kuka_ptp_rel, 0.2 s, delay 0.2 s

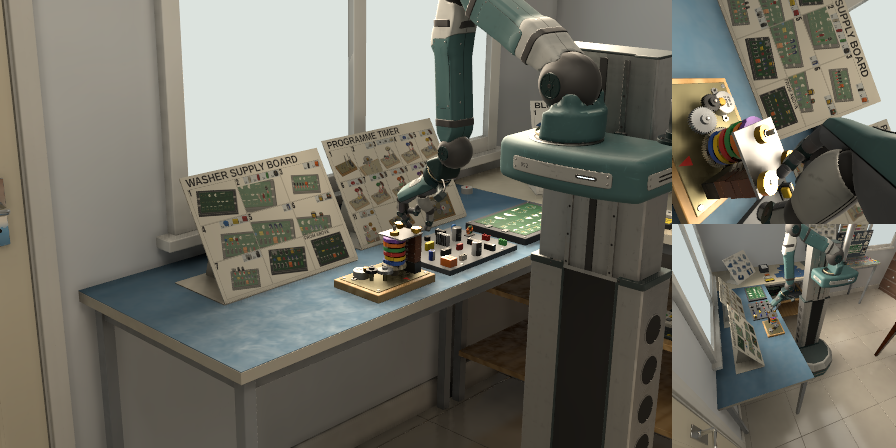R joints 99 55 130 -45 -31, -13 -427 919, -33 -9 -94, 27 -96 -1, 18, tips 15 24 125, 16 70 126, 6 43 74. Torso joints 827. Base. Camera 1664 1004 1625, -67 -68 -31, -71 70 -1

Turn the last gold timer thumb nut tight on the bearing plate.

PTP_REL {A1 -0.09, A2 0.00, A3 0.03, A4 -0.03, A5 0.08}
GRIP(18.0)
